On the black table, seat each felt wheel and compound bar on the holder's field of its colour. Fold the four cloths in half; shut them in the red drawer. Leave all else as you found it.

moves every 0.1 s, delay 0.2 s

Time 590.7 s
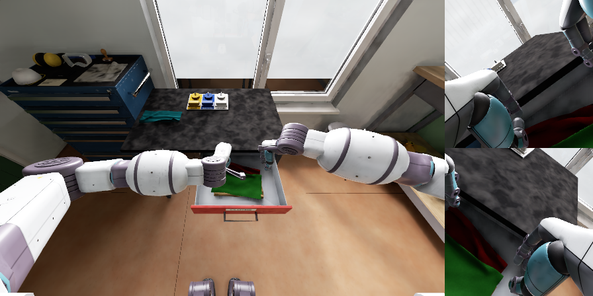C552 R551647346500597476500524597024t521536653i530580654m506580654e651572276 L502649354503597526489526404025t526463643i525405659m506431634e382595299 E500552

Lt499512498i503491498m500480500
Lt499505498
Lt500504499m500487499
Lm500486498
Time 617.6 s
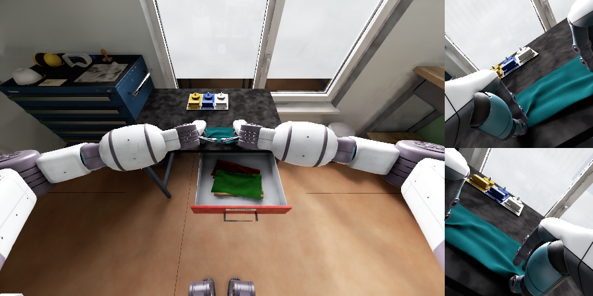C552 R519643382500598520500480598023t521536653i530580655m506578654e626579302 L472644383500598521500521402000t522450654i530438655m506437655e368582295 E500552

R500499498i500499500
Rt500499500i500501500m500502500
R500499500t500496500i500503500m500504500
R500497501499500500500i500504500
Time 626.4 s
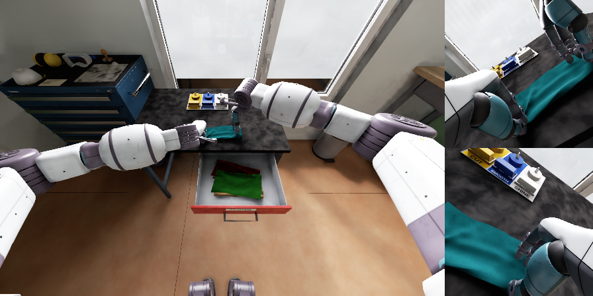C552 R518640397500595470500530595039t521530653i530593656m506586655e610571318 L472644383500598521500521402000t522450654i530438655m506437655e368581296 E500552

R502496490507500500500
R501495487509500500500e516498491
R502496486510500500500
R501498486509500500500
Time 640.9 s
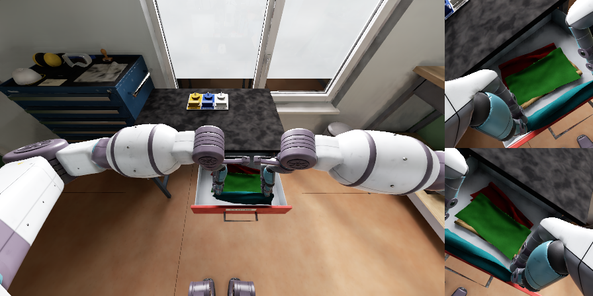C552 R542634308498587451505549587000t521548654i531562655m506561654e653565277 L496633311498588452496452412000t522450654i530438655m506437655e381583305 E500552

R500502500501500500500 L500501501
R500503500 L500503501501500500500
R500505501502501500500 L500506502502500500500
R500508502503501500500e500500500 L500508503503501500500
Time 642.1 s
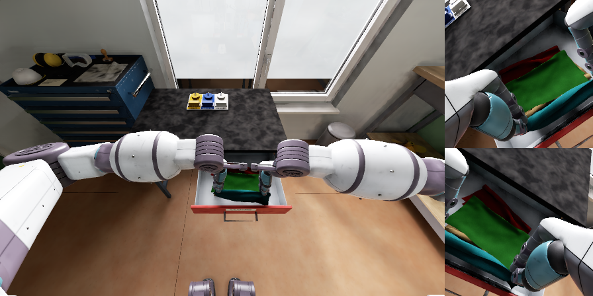C552 R542643313497592460508540592000t521548654i531562655m506561654e652568276 L496641317497592460493460408000t522450654i530438655m506437655e380585304 E500552

R500507513505501499500 L500507513504501499500
R500507514505501500500 L500507514505501499500
R500507514505501500500 L500507514505501500500
R500507513505500500500 L500507514505500500500e500498501
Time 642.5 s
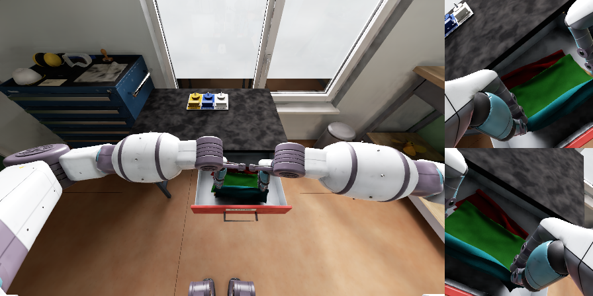C552 R542646319497594467509533594000t521548654i531562655m506561654e651570277 L496645322497594466491466406000t522450654i530438655m506437655e379585303 E500552

R500507513504500499500 L500507514505500499500
R500507513504500499500 L500507514505500499500
R499508513505500500500 L500508513504500499500
R500508513505500500500 L500508513504500499500
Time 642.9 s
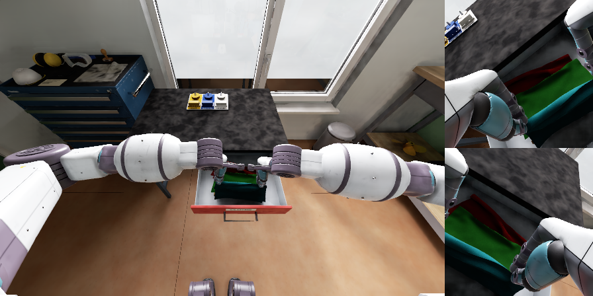C552 R542649325497596473510528596000t521548654i531562655m506561654e650572277 L496648329497596472490472404000t522450654i530438655m506437655e379585303 E500552

R501509513505500500500 L500509513504500500500
R500510512504500500500e497503503 L500510513505500500500
R500510511504500500500 L500510512505500499500
R500510512504500499500 L499510512505500499500
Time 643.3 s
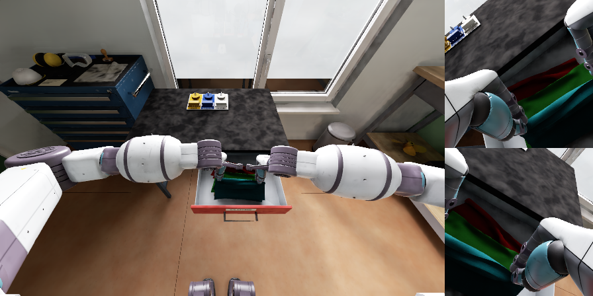C552 R542653330498598479510521597000t521548654i531562655m506561654e649574278 L496651334498597478490478403000t522450654i530438655m506437655e379587302 E500552

R500510511504500499500 L499511512504500499500
R500511511505500500500 L500511511504500500500
R501511511505500500500 L500511511504500500500e501502499
R500511510504500500500 L501511511505500499500e501502499
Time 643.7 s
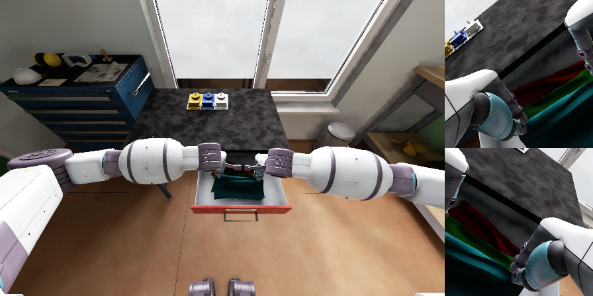C552 R542657335499599484510516598000t521548654i531562655m506561654e647576279 L496655340498599484490484402000t522450654i530438655m506437655e379588301 E500552

R500511511504500499500 L500512511505500499500
R500512511505500499500 L500512511505500499500
R499511511505500500500 L499511512505500499500
R500510510504500500500 L500511510504500499500
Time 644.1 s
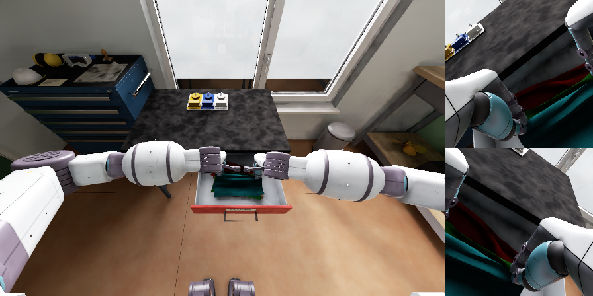C552 R542662340499599489510511599000t521548654i531562655m506561654e646579279 L496660344499599490490490401000t522450654i530438655m506437655e380590301 E500552

R500509509504500500500 L500510508504500500500
R500507507504500500500 L500507507504500500500
R500505504 L500505505
R500502503502500500500 L500503503
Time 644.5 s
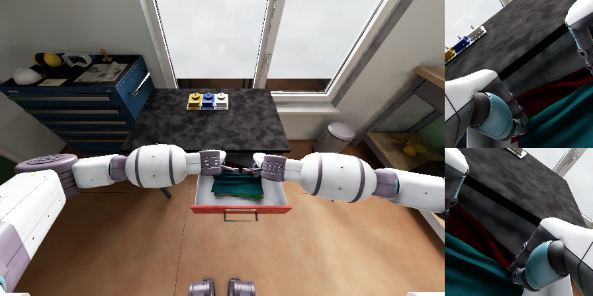C552 R542666345500600495510505599000t521548654i531562655m506561654e645581279 L496665349499600495490495401000t522450654i530438655m506437655e381592300 E500552

R500501501e499498502 L500501502501500500500
hold
hold
hold
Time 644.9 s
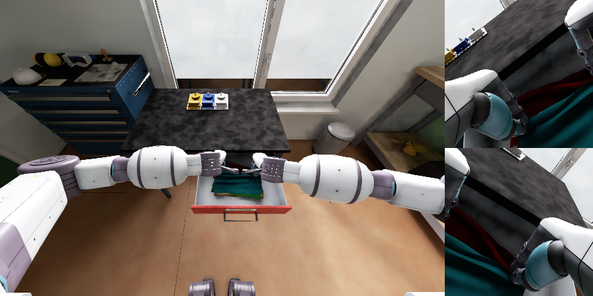C552 R542667346500600498510502599000t521549654i531562655m506561654e644582279 L496666351499600498489498401000t522450654i530438655m506437655e381593299 E500552

hold
R500499501501500499500 L500499501501500499500t501485495
R500499502502500499500t501508497i499498499m500502500 L500499501502500499500t501492497i499503499m500500498
R500499502503500500500t501497499i499509501m500511501 L500499501503500500500t500504498i500490501m500490499
R500499502503500500500t501489499i499516500m500511499 L500499501503500500500t500511499i500485500m500484500
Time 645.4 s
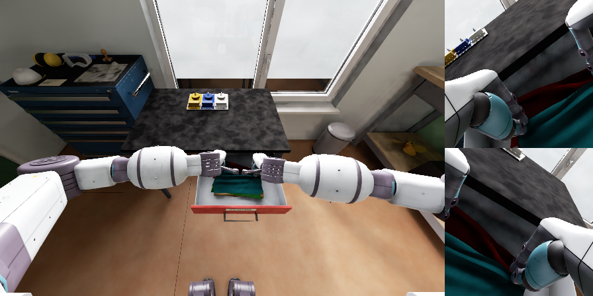C552 R542667346500600499510501599000t521549654i531562655m506561654e644582280 L496666351500600499489499401000t522450654i530438655m506437655e381593299 E500552

R500498502503500500500t501487500i500516499m500513499 L500498502503500500500t500515500i500485500m500487500
R500498502503500500500m500511500 L500499502503500499500t500511501m500491500
R500498502503500499500i500505500 L500499502504500499500t500505500e499499500
R500499501503500499500t500499500i500501500 L500499501
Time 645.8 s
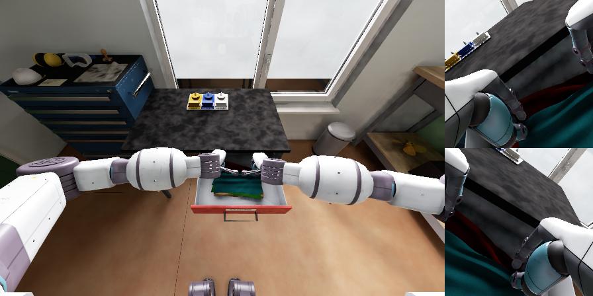C552 R542667347500600503510497599012t522541653i530575655m506572653e644582279 L496665352500600503490503401014t521459653i530425655m506424655e380593299 E500552

R500499501 L500498501502500500500
Rt500498500i500501500m500502500 Li500499500
R500498500501500500500t500497500i500503500m500503500 L500498500t500503500i500497500m500497500
R500496500 L500494499
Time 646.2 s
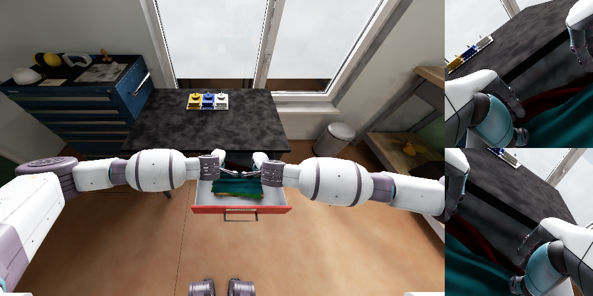C552 R542666348501600506510493599023t522537653i530580654m506580654e644583279 L496665353501600507490507401023t522463653i530421655m506420654e380593298 E500552

R500492499502500500500 L500487499501500500500
R499488498502500500500 L499481498
R498485497503500500500 L496475496502499500500
R498483496505500499500 L494469494e492488501
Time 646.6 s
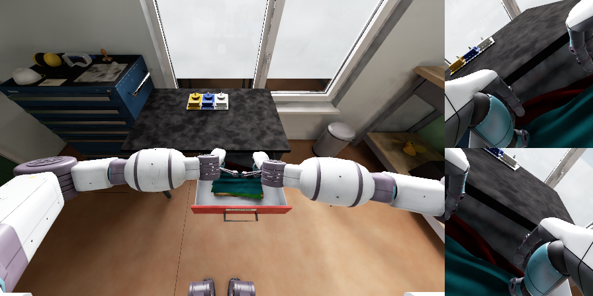C552 R542664348501600508510492599028t521534653i530582654m506582654e645583278 L496662352501600508490508401028t521466653i530418655m506418654e379592298 E500552

R498484496507499499500 L492467493501498500500e490485502
R497485496508498499500 L490468493501498500500e489484501
R497487496508498499500 L483473492500498500500
R496487495508499500500 L477477493500498501500
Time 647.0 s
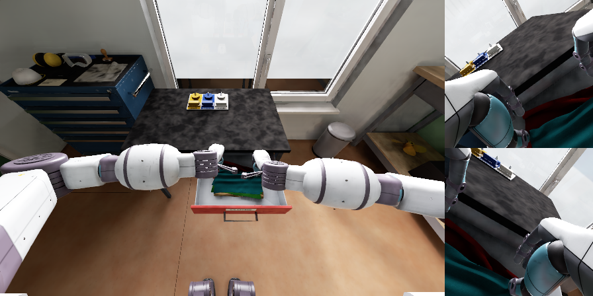C552 R541657347501599515509485598029t521534653i530583654m506583654e646582277 L494650350501599510491510401028t521466653i530418655m506417654e376588299 E500552

R495487494507499500500e501500498 L472483492
R494488493508498499500e501500499 L469487492499498500500
R494489493508498499500 L466489493
R494493491508498499500 L466490494
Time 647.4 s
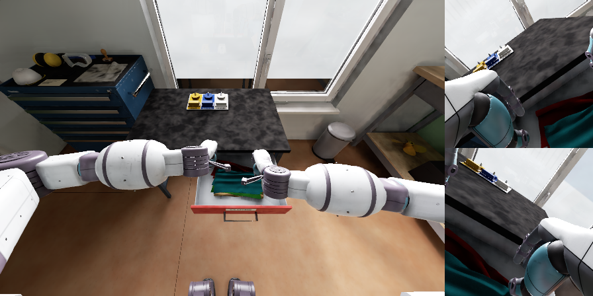C552 R539652345501597526507474596029t521534653i530583654m506583654e647582275 L485641347500599511494511401028t521466653i530418655m506417654e368582295 E500552

R495494491509499499500 L467490493500499500500e473481477
R495496490509499499500 L467491493e474479477
R494498490509499500500 L467490493499499500500
R493500489509499500500 L467490493499499500500
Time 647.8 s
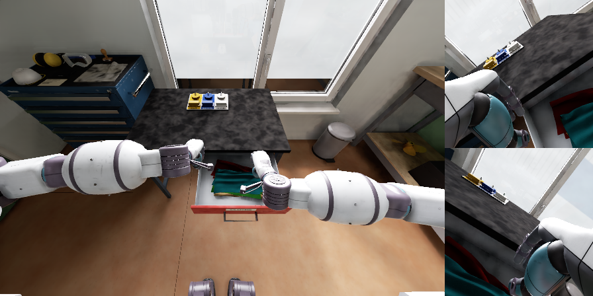C552 R537648342502593537504463593029t521534653i530583654m506583654e647584274 L471636344501599510496510401028t521466653i530418655m506417654e356576285 E500552

R493500489509499500500 L467490494499498500500
R493501488509499500500 L467491493
R493502488509499499500 L467490493
R493502487509498499500 L467490493500499500500e479476469
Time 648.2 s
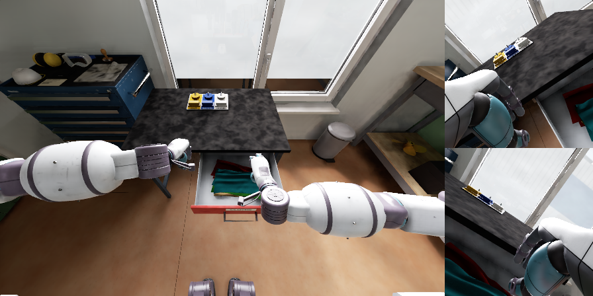C552 R535647339501587549503451587029t521534653i530583654m506583654e646588271 L458632341501600509497509400028t521466653i530418655m506417654e346568274 E500552

R493502488509498499500 L467490493500498500500e481475469
R494502488509499500500 L467490494
R495501490507499500500 L472492495499499500500
R495501492506499500500e496507500 L478494495
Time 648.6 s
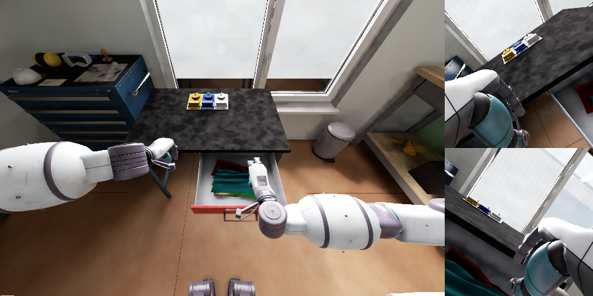C552 R532647334501581559500441581029t521534653i530583654m506583654e644593269 L444628338500600510499510400028t521466653i530418655m506417654e337558261 E500552

R497501495504500500500 L485496497
R498502497502500500500 L491498499
R500501499501500500500 L496498500
hold
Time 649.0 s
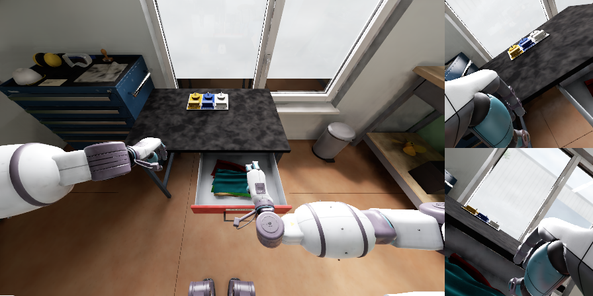C552 R530647331500575566500434575029t521534653i530583654m506583654e642596268 L434625336500600509500509400028t521466653i530418655m506417654e333552251 E500552

hold
hold
R499500498 L502501500
R499500496501500500500 L505502500
R498500492502500500500 L510504500499500500500
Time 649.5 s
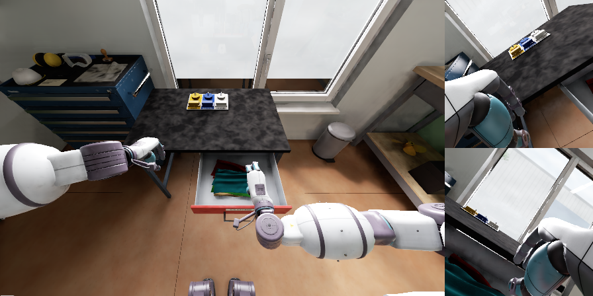C552 R530647330500574567500433574029t521534653i530583654m506583654e642597268 L433625336500600509500509400028t521466653i530418655m506417654e332551250 E500552

R497500488503500500500 L515506500498500500500
R496501483504500500500 L520508499497501501500
R496501480504500500500e495510495 L524510499497502501500
R495502478505500500500e494511495 L527510500497502500500e514515528
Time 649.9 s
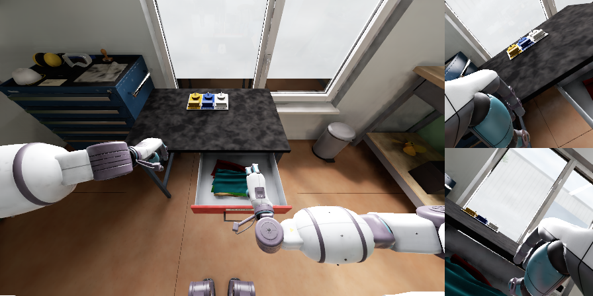C552 R529647327500573569500431573029t521534653i530583654m506583654e642598267 L437626336500600507500507400028t521466653i530418655m506417654e334554254 E500552

R495501478505500500500e494511494 L527510500497501500500e515514529
R495502478505500500500e494512492 L527510500497501500500
R495502478505500500500e494512493 L527511499497501500500
R494501478505500499500 L527511499497502500500
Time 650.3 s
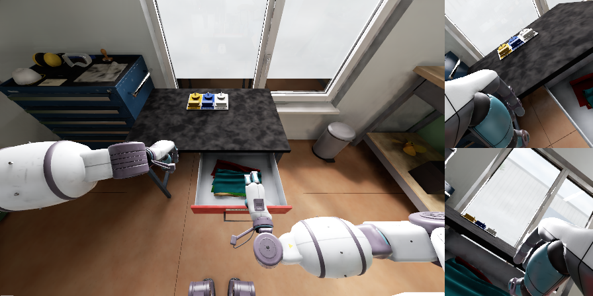C552 R527647319500568573500427568029t521534653i530583654m506583654e640603264 L447630335500600503498503400028t521466653i530418655m506417654e339560264 E500552

R494501478505500499500 L527510499497502500500
R495501479505500500500 L527510500497501501500
R495502478505500500500 L527510500497501500500
R495503478504500500500 L527511500497502500500e521513523
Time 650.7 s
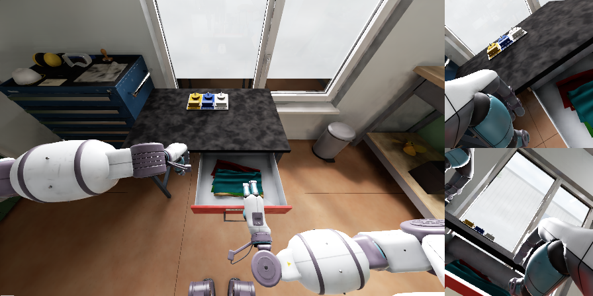C552 R525647310500562578500422562029t521534653i530583654m506583654e637608260 L458635335500600499495499400028t521466653i530418655m506417654e346567275 E500552

R496504477503500500500e496514478 L526511500497502500500e521512522
R496504477e498513475 L526512500497501500500e522513522
R496505476e498513473 L526513499497501500500
R496504477e498511474 L526513500
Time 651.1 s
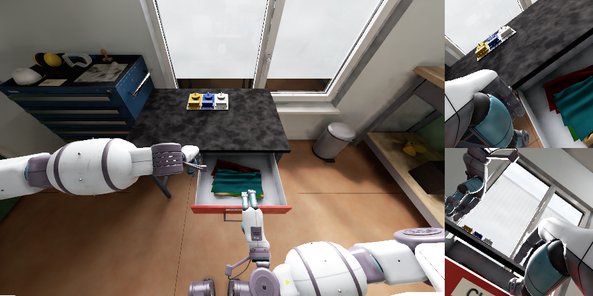C552 R523648301500558582500418558029t521534653i530583654m506583654e635613255 L469639335500600494493494400028t521466653i530418655m506417654e355573285 E500552

R497506476 L525515501498501500500
R497505476 L525516501498501500500
R496505476e497508479 L524516501498502500500
R496506477e497509472 L524516501498502500500
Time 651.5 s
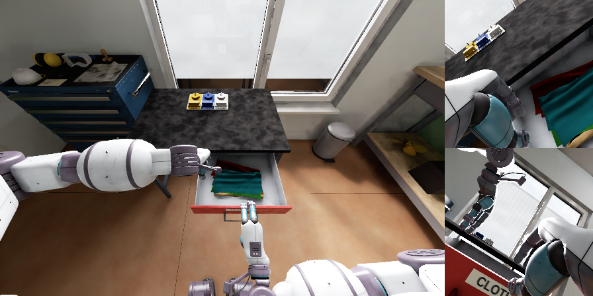C552 R521650291500558582500418558029t521534653i530583654m506583654e634618244 L480645335499600491492491401028t521466653i530418655m506417654e364579292 E500552

R496509478 L523517501498501500500
R497514481 L520520500498501500500
R498518488 L515523501e516512506
R499522496 L510526501e511511502
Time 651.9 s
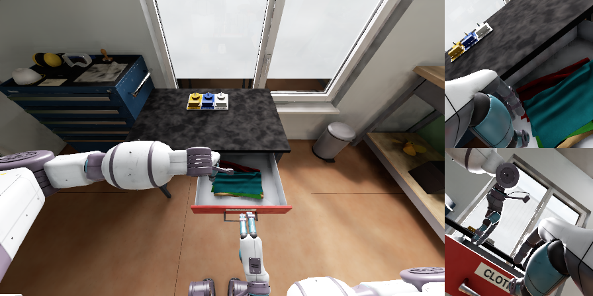C552 R520652281500558582500418558029t521534653i530583654m506583654e633621235 L490651335499599487490487401028t521466653i530418655m506417654e373585298 E500552

R499523502 L505527501500500500500
R499520504 L502525499
R500516504 L501520500
R500510503 L501513500
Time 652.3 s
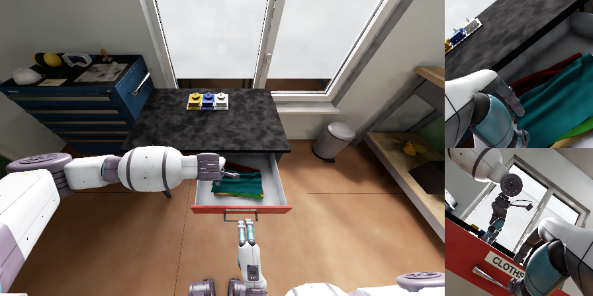C552 R519660279500557582500418557029t521534653i530583654m506583654e631624233 L495662335498599486490486402028t521466653i530418655m506417654e378590299 E500552

R500507502 L500508500
R500503501
hold
hold
